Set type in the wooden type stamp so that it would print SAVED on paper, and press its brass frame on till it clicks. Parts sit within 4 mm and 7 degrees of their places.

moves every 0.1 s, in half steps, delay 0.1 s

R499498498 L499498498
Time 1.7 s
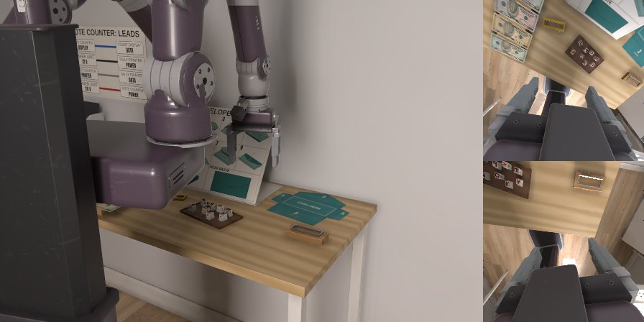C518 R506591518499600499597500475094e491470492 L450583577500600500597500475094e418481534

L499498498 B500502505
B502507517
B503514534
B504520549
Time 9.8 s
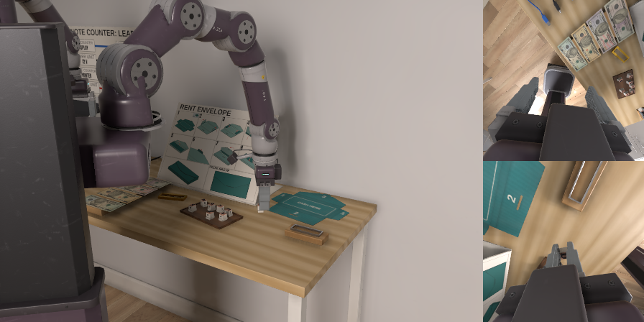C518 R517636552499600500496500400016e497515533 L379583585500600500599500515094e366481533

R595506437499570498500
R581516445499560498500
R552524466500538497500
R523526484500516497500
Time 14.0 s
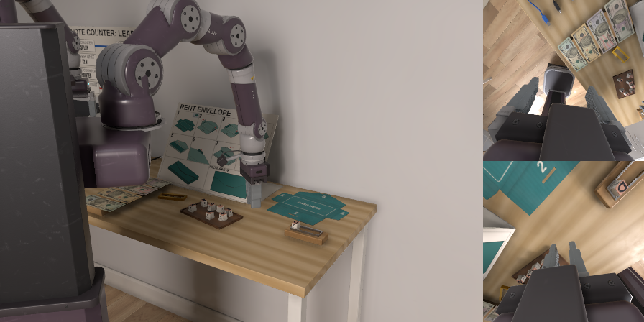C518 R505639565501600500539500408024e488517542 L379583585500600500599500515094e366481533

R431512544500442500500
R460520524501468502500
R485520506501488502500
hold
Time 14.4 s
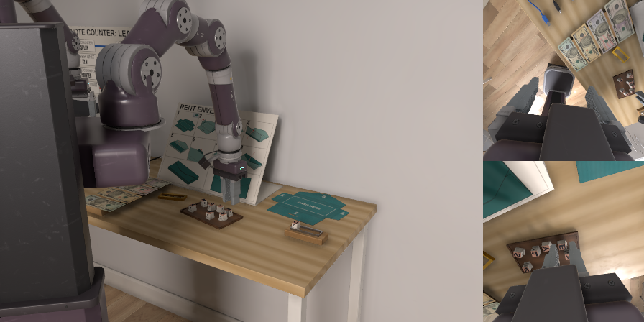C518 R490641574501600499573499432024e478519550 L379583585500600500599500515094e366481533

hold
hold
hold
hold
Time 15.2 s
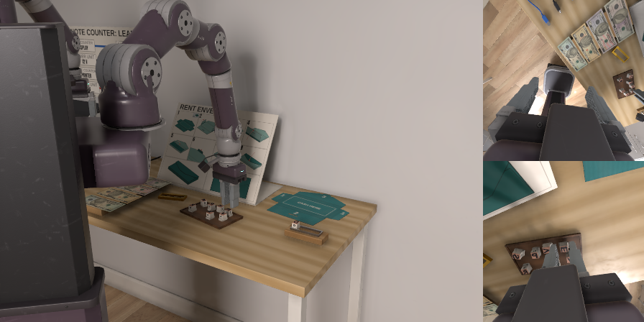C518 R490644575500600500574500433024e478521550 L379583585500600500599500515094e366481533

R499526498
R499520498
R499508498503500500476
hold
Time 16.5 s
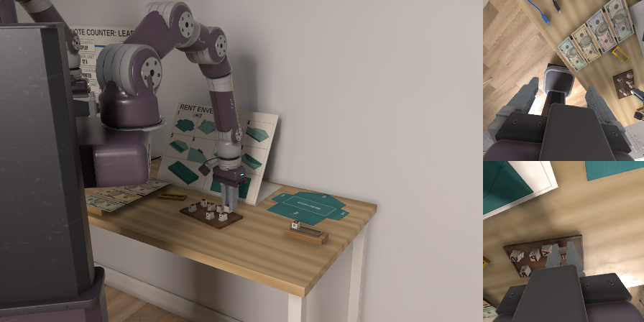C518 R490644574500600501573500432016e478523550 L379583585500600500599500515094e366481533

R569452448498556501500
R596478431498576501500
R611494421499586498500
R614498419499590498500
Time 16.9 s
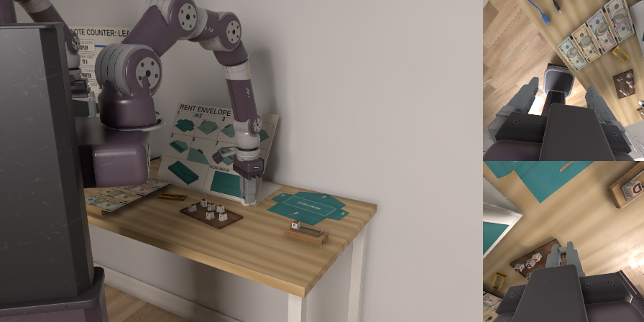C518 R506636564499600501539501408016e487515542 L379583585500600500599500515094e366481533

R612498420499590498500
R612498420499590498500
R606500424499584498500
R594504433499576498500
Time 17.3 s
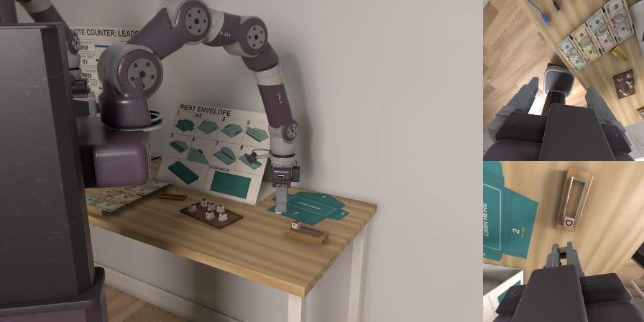C518 R530636549499600500476500403016e502517530 L379583585500600500599500515094e366481533

R564510452499552498500
R535516473499528498500
R513512488
R502504496500504497500
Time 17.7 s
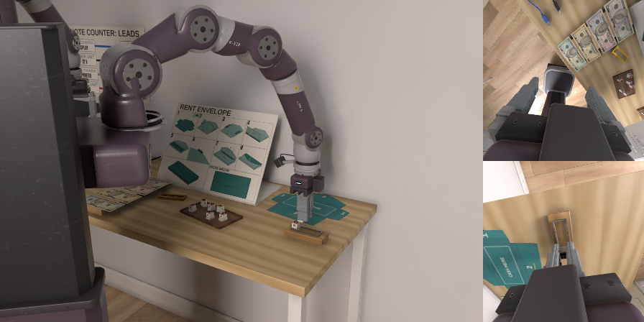C518 R541639540499600500446499416016e509522522 L379583585500600500599500515094e366481533

hold
hold
hold
hold
hold
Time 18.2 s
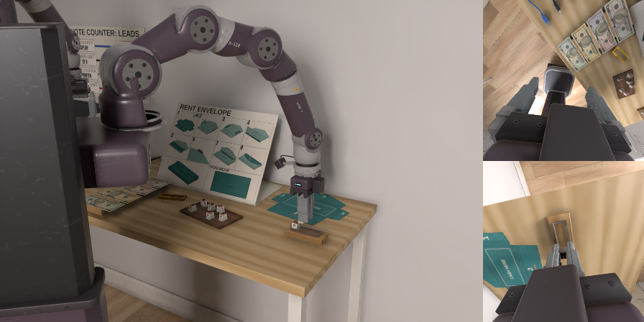C518 R542639540500600500446500416016e509522522 L379583585500600500599500515094e366481533

R497502500
R496508501
R496516501
R494522499
R496518498
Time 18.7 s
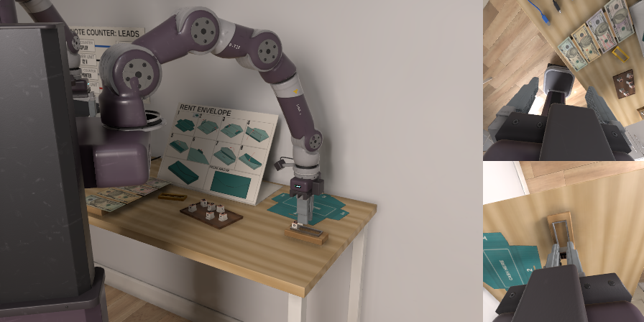C518 R541641541500600500446500416016e509524522 L379583585500600500599500515094e366481533

R497512500
R500506500
R500502500
R498500501
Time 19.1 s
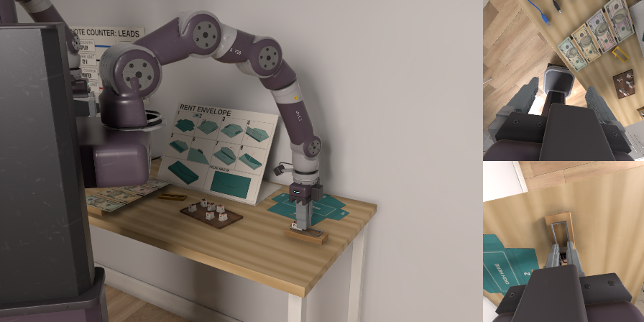C518 R541645541500600500446500416016e509527522 L379583585500600500599500515094e366481533

hold
R497502500
hold
R498502497
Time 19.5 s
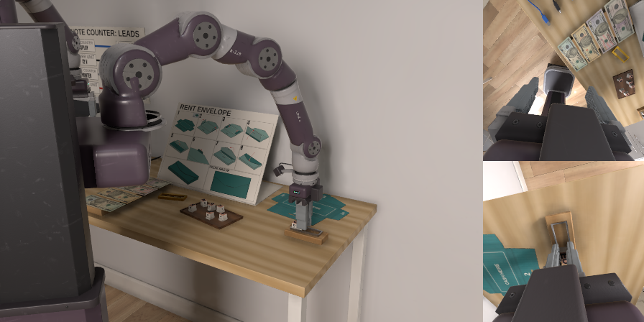C518 R541645541500600500446500416016e509528523 L379583585500600500599500515094e366481533

hold
hold
R499498498500500500510
R499498498500500500508
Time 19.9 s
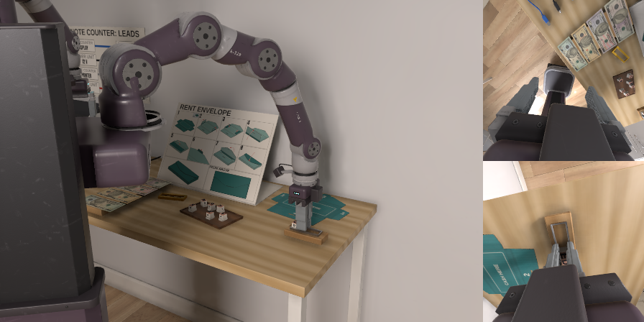C518 R541646541500600500446500416021e509528523 L379583585500600500599500515094e366481533

hold
R499498498
R499490498
R499478498
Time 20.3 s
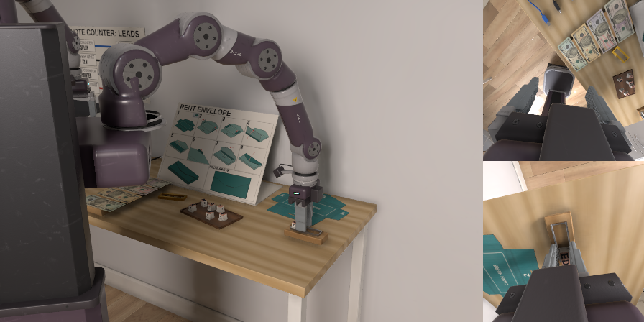C518 R541646541500600500446500416024e509528523 L379583585500600500599500515094e366481533

R484468509500492500500
R460462524500478500500
R435470544500462500500
R414482562498448501500
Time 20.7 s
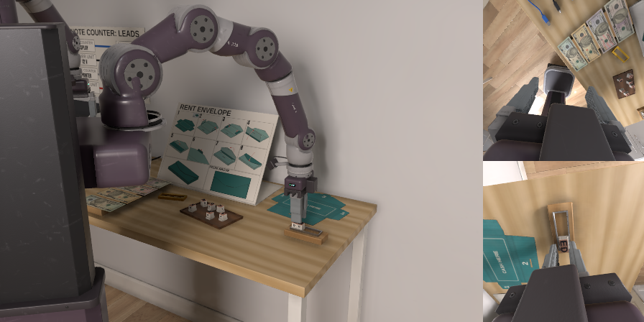C518 R536640545501600500455501411024e507523524 L379583585500600500599500515094e366481533

R401494568498440501500
R399498572501436502500
R401500571501436502500
R401498571501438502500
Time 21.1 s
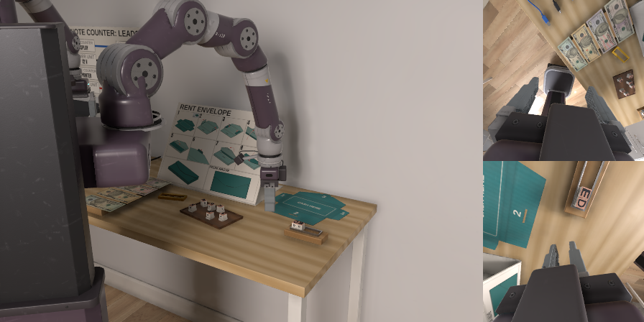C518 R516639559501600500495500400024e497518536 L379583585500600500599500515094e366481533

R396498572500436503500
R396498572501436502500
R403502567501440502500
R411506561501446502500
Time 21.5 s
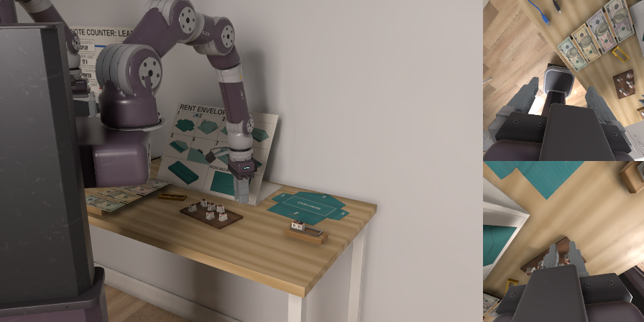C518 R496639573501600500540500408024e483517547 L379583585500600500599500515094e366481533

R435512547500460500500
R463520524500478500500
R486518508
R496510501501498502500
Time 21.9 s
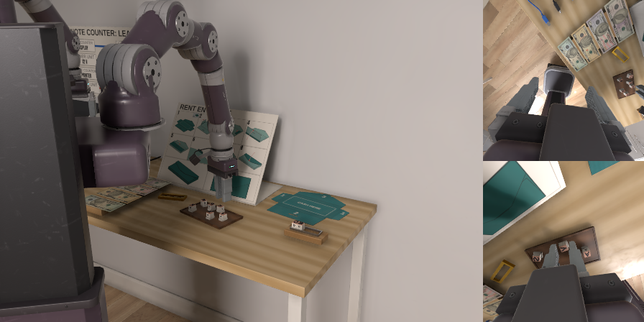C518 R484642581501600499560499420024e473521553 L379583585500600500599500515094e366481533

hold
hold
hold
hold
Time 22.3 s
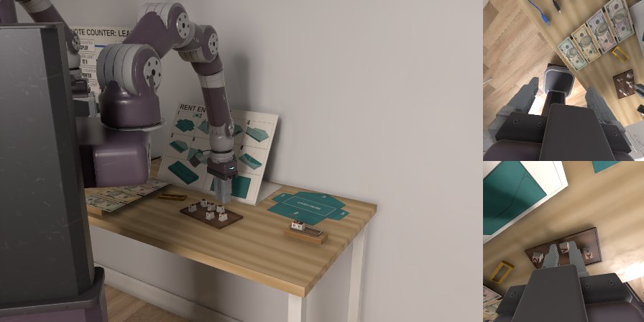C518 R484643582500600500561500421024e473522553 L379583585500600500599500515094e366481533

hold
R499504498
R500512497
R499522498
R499526498
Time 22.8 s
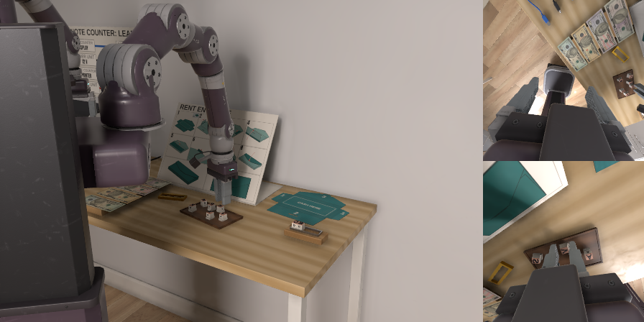C518 R484644582500600499561499420024e473524553 L379583585500600500599500515094e366481533

R499520498
R499508498502500499476
R499500498
hold
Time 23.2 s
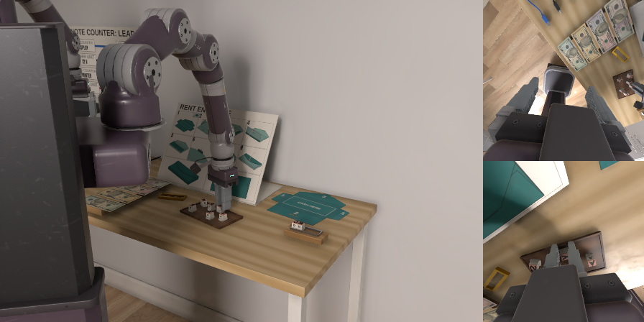C518 R485649582500600500561500420016e473528554 L379583585500600500599500515094e366481533

hold
R499496498
R499484498
R502466496
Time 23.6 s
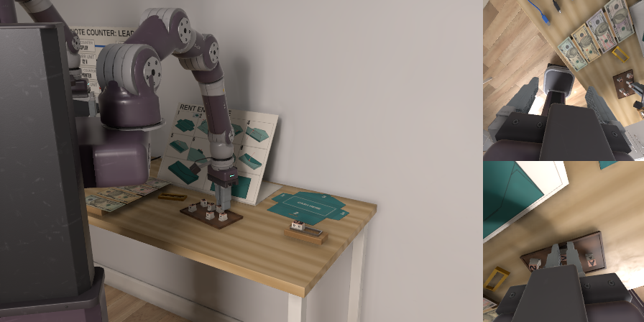C518 R485648582500600500561500420016e473528554 L379583585500600500599500515094e366481533

R515444487500510500500
R535434470500522500500
R564452449498538501500
R592476429498554501500
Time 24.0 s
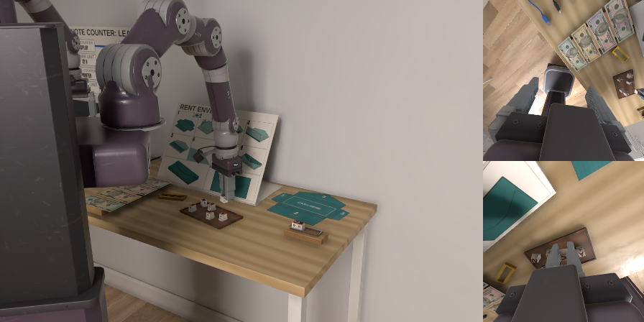C518 R490638578501600501552500415016e476518551 L379583585500600500599500515094e366481533

R605492420500562500500
R610496416500564500500
R607498416499564498500
R607498416499564498500
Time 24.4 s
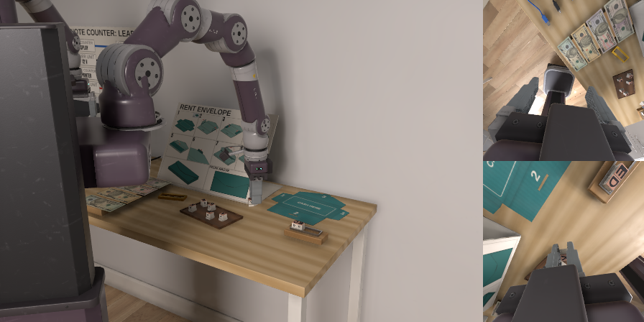C518 R511636563499600501512501401016e490515541 L379583585500600500599500515094e366481533

R608498418499564498500
R610498416499564498500
R603500421499562498500
R590502430499554498500
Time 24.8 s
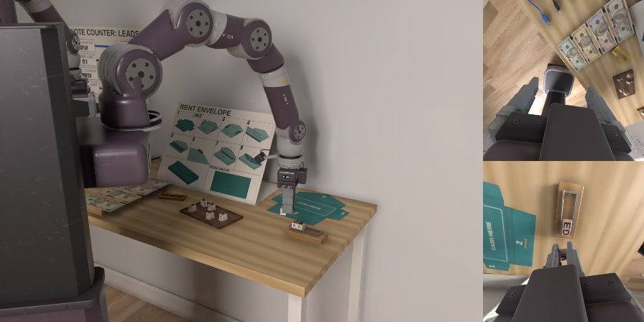C518 R534636547499600500467500406016e504518528 L379583585500600500599500515094e366481533

R563510450499538498500
R535516473499520496500
R512512489499508496500
R502502496
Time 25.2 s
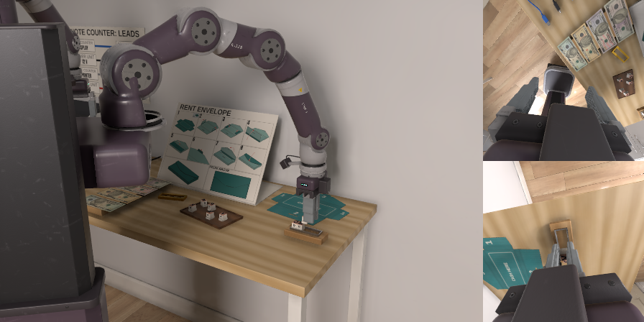C518 R545639538500600500446500416016e511523520 L379583585500600500599500515094e366481533

R499496498500500500500
hold
R499498498
hold
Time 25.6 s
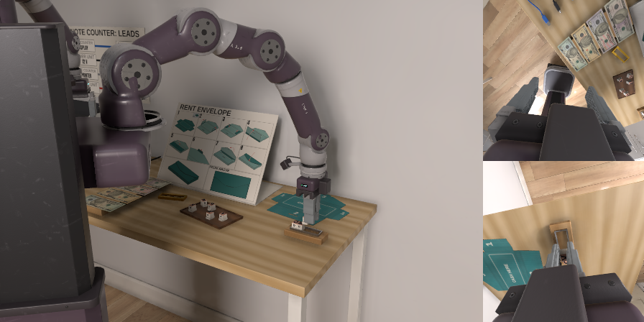C518 R545639538500600500445500416016e511524520 L379583585500600500599500515094e366481533

R499498498
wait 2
R499502498
R497508500
R496516501
R496522501
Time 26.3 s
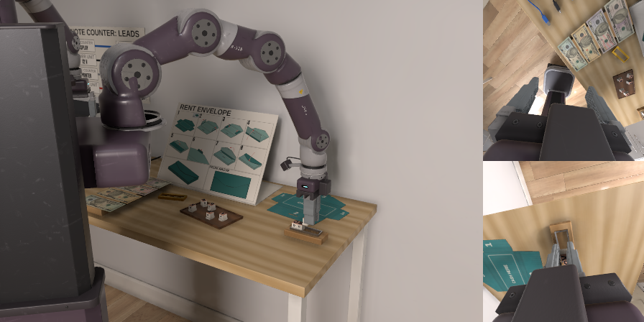C518 R545640538500600500445500416016e511525520 L379583585500600500599500515094e366481533

R497520500
R499512498
R500504500
R498502501
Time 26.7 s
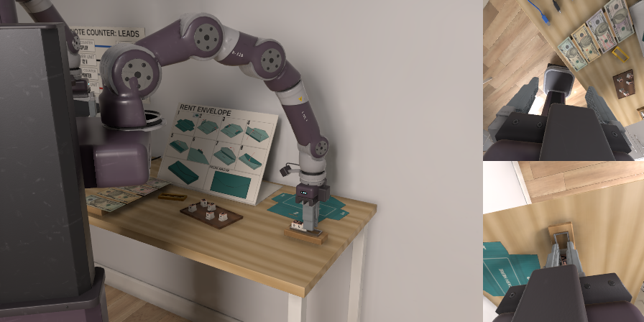C518 R545645539500600500445500416016e511528520 L379583585500600500599500515094e366481533

hold
R497500500
R497502500
R497504500
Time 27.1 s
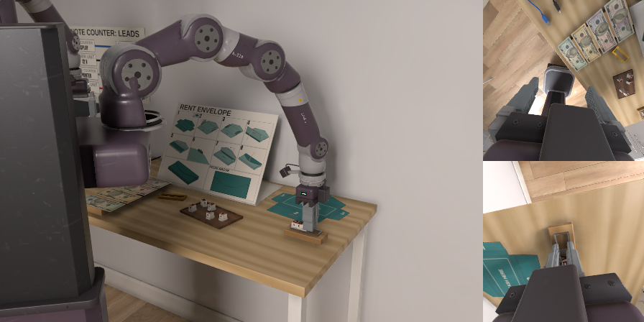C518 R545645539500600500445500416016e511529521 L379583585500600500599500515094e366481533

hold
hold
hold
R499502498500502500510
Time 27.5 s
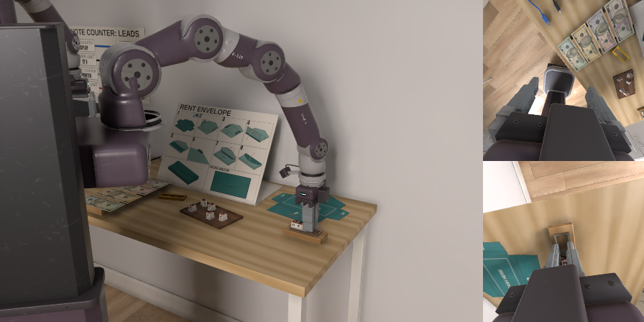C518 R545646539500600500446500416016e511530521 L379583585500600500599500515094e366481533

R498502497500502500508
hold
R499498498
R499488498
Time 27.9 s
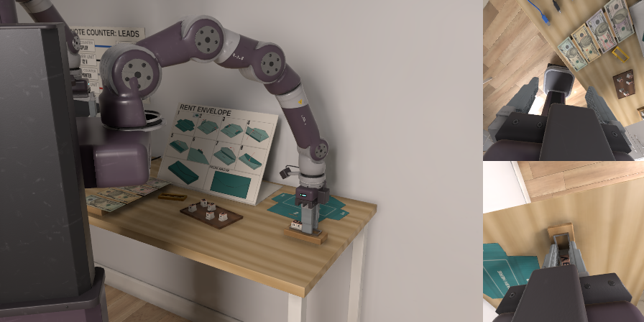C518 R545646539500600500445500417024e511530521 L379583585500600500599500515094e366481533

R499474498
R485464503502482499500
R463462514500454500500
R443470524500426500500
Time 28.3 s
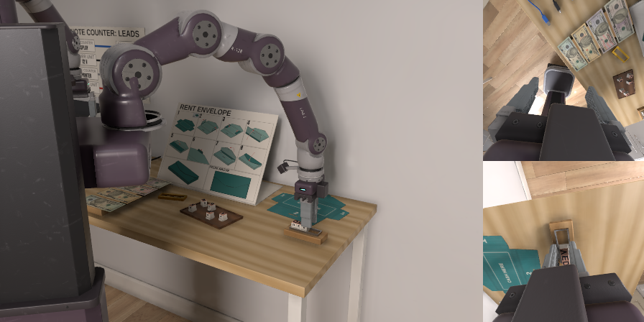C518 R543641540500600500452501412024e510526521 L379583585500600500599500515094e366481533

R430484533498406501500
R423496533498396501500
R421500534498394501500
R421498534500394500500
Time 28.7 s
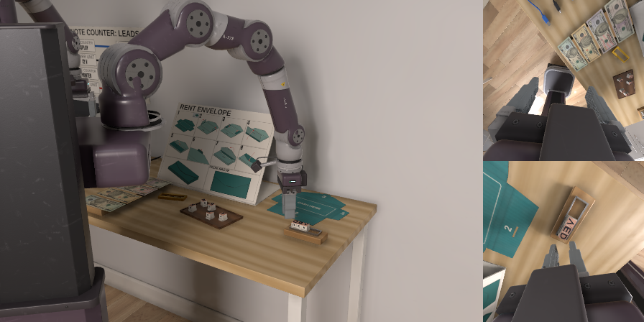C518 R529639546501600500518500402024e504519527 L379583585500600500599500515094e366481533

R422498536500394500500
R420498535500394500500
R421498534500396503500
R421498534500394503500
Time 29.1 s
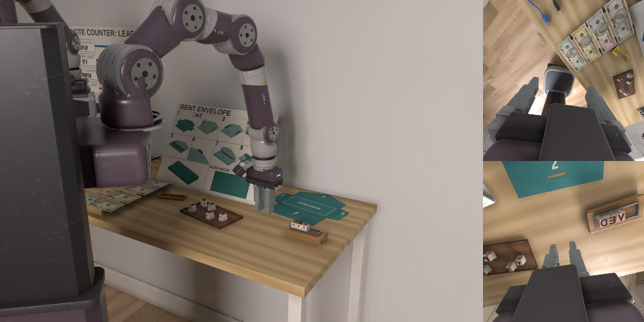C518 R513639554501600500581499441024e496516535 L379583585500600500599500515094e366481533

R422498536500392500500
R422498536500394500500
R420498535500394500500
R423500533500398500500
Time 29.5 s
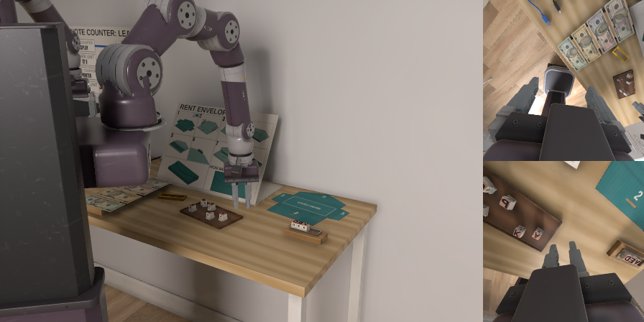C518 R497639561501600500599499514024e486514542 L379583585500600500599500515094e366481533

R430504530500406500500
R447512523501428502500
R468522513501458502500
R485520503501482502500
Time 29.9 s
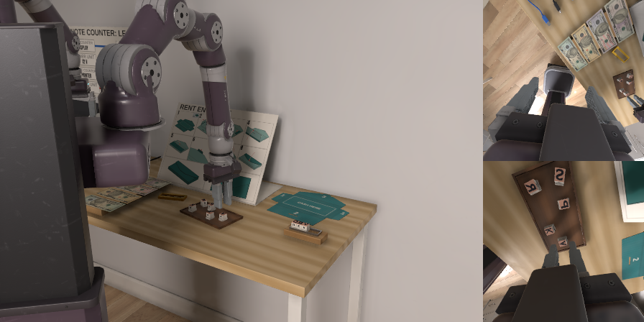C518 R484641567501600500574500568024e476515548 L379583585500600500599500515094e366481533

R496508501
R499500498500500500500
hold
hold
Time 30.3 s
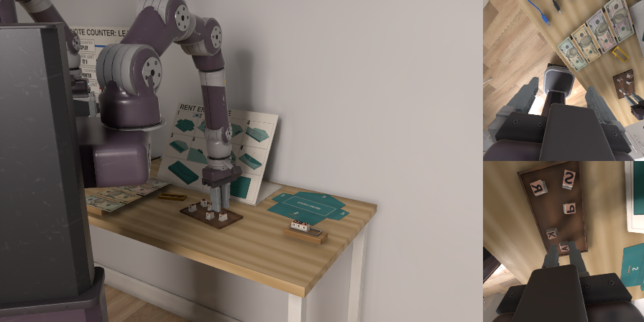C518 R483643567500600500571500571024e475518549 L379583585500600500599500515094e366481533

hold
R500504500
R500512500
R499522498
R499526498
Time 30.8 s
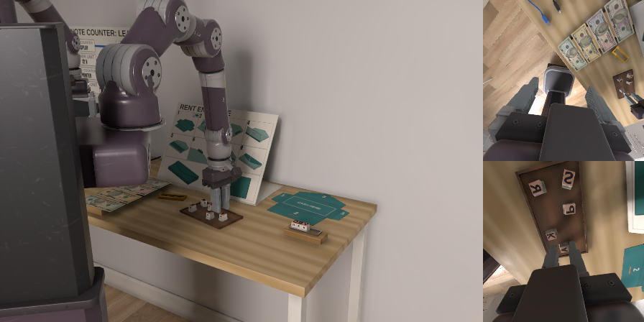C518 R483644567500600500571500571024e476519550 L379583585500600500599500515094e366481533

R499520498
R499510498500502500476
hold
hold
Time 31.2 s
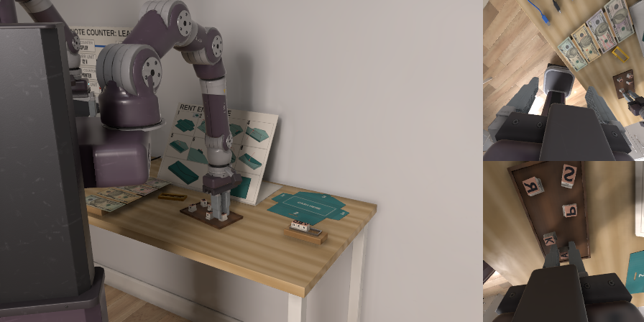C518 R483649567500600500571500570016e476524550 L379583585500600500599500515094e366481533

hold
R499496498
R499484498
R500466497502502499500
R512444489502518499500
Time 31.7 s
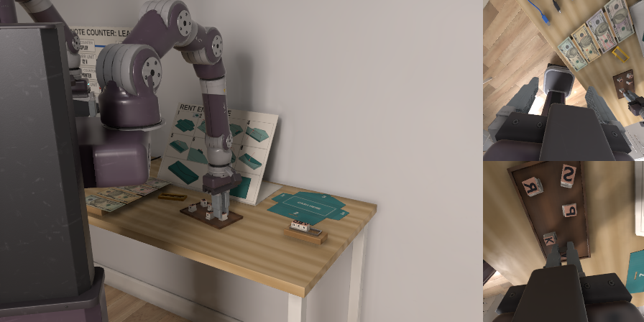C518 R483648567500600500571500570016e476523550 L379583585500600500599500515094e366481533

R529432482500538500500
R553450472498568501500
R572478463498594501500
R583496458500608500500
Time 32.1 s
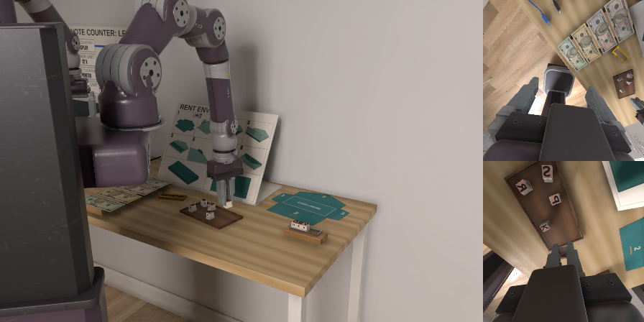C518 R489637564500600500587500549016e479512546 L379583585500600500599500515094e366481533

R583498458500610500500
R582498456500612500500
R582498456500610500500
R583496455500610500500
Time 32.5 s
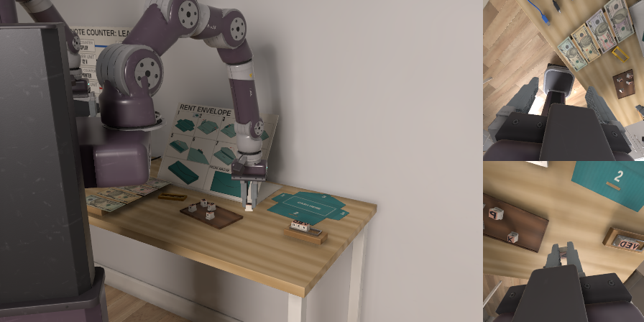C518 R506636557499600500596501473016e491513538 L379583585500600500599500515094e366481533

R586496456499612498500
R585498457499610498500
R585498457500610497500
R582498456502612499500
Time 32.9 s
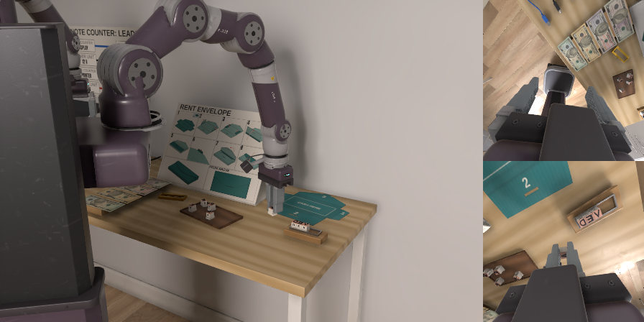C518 R524636548499600500549500413016e501515529 L379583585500600500599500515094e366481533

R582498456500610500500
R577500460500602500500
R569502463499592498500
R547510473500564497500
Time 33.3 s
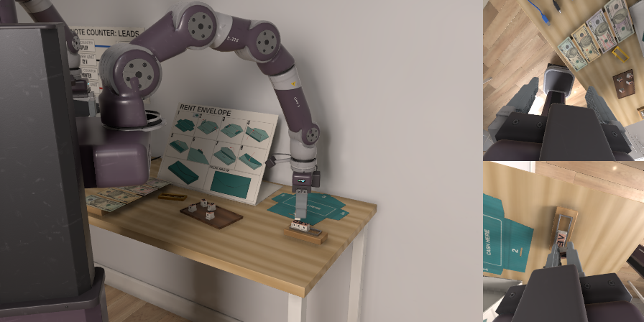C518 R541636540499600500474500403016e509519521 L379583585500600500599500515094e366481533

R526516484500534497500
R508512494499514498500
hold
hold
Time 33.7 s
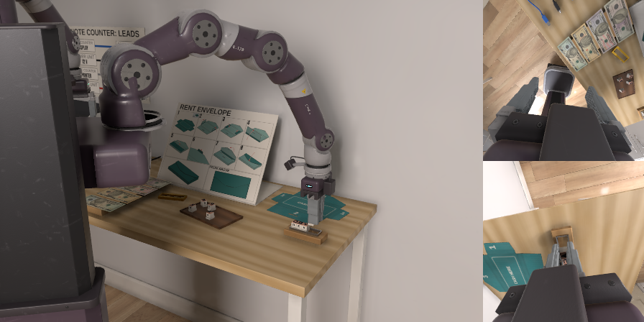C518 R548639537500600500445500416016e512524519 L379583585500600500599500515094e366481533

hold
hold
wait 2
R499502498
R497508500502502499500
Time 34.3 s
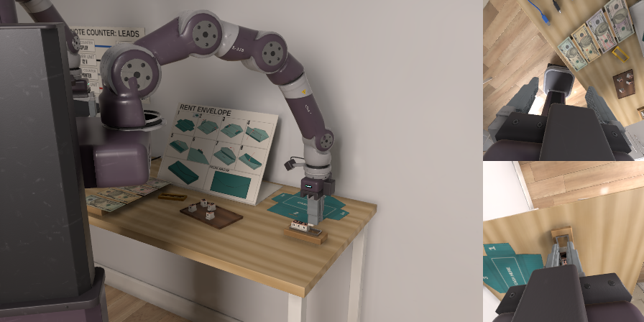C518 R548639537500600499445500417016e512524519 L379583585500600500599500515094e366481533

R496516501
R496520501
R497518500
R499512498
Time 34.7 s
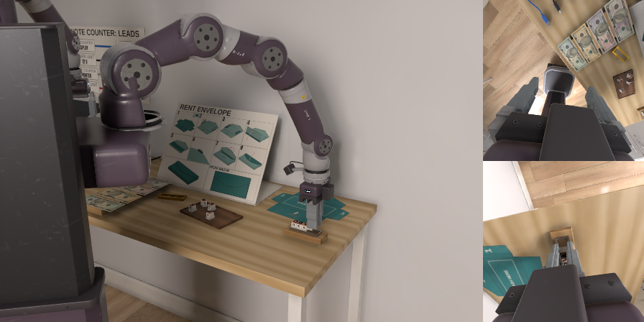C518 R547643537500600500444500417016e512527519 L379583585500600500599500515094e366481533

R499506498
R500502500
R498500501
R496500501
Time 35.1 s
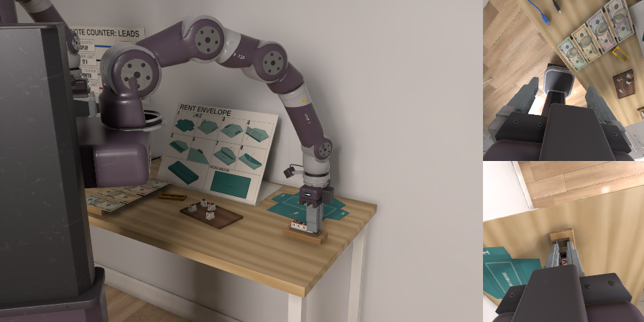C518 R548645537500600500444500417016e512530519 L379583585500600500599500515094e366481533

R497502500
R497502500
R498502497
hold
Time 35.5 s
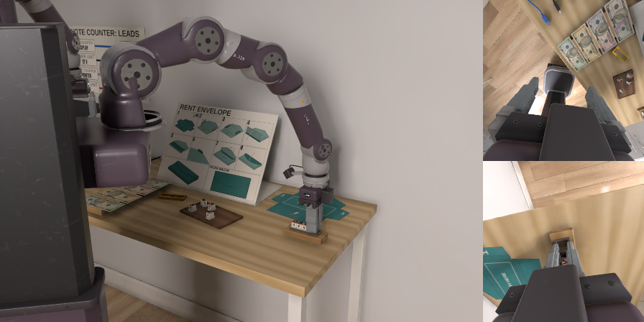C518 R547646538500600500444500417016e512530519 L379583585500600500599500515094e366481533

hold
R499500498500500500510
R499500498500500500508
hold
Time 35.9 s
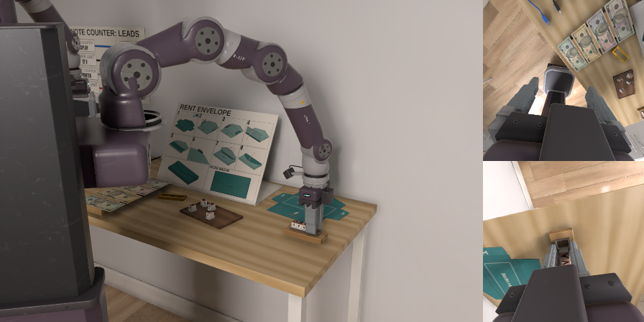C518 R547646538500600500444500417026e512530519 L379583585500600500599500515094e366481533

hold
R496488498
R496476498
R486466505500482500500
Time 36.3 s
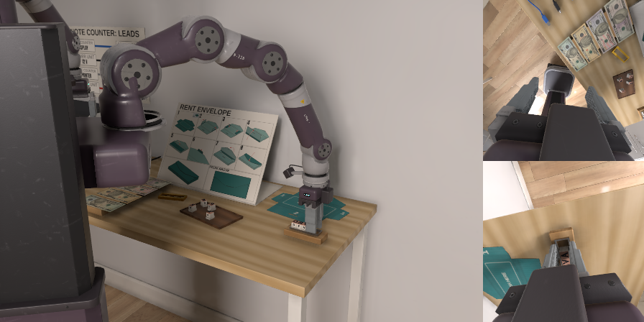C518 R547645538500600500444500417024e512530519 L379583585500600500599500515094e366481533

R468464520498452501500
R447470533498424501500
R434484542500406500500
R428494547500394500500
